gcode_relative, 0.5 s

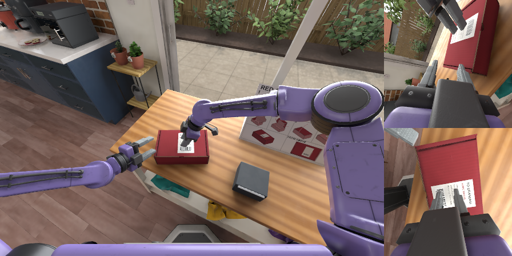R 498 36 109, 2 38 -93, 100 2 3, 29. L 456 176 138, 75 -55 -36, -47 -7 -88, 50. Base. Head 0 50. Camera 126 1 645, 64 0 -77, 0 -100 0

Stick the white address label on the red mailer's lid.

T1 G91 G1 X-0.9 Y-1.4 Z-8.6
T2 G91 G1 X0.0 Y0.7 Z0.1 A-0.1 B-0.2 C0.0 S50.1
